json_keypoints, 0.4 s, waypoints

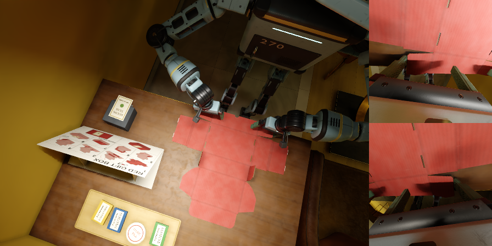R 379 -189 48, -2 26 -96, 7 -96 -26, 110. L 362 78 45, 2 -27 -96, 7 -96 27, 110. Base. Camera 753 -184 1074, -27 -10 -96, -35 94 0
{"right": {"points": [381.5, -220.5, 163.8, 374.6, -126.6, 65.1, 383.6, -251.7, 30.9]}, "left": {"points": [359.5, 110.0, 160.3, 366.7, 15.3, 62.3, 358.2, 140.2, 27.2]}, "base": [0.0, 0.0, 0.000]}

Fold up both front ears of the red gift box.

{"right": {"points": [382.1, -233.3, 190.1, 372.5, -114.8, 123.1, 381.1, -224.5, 54.0]}, "left": {"points": [358.2, 121.8, 187.7, 365.7, 3.3, 120.7, 358.8, 112.7, 51.6]}, "base": [0.0, -0.1, 0.000]}
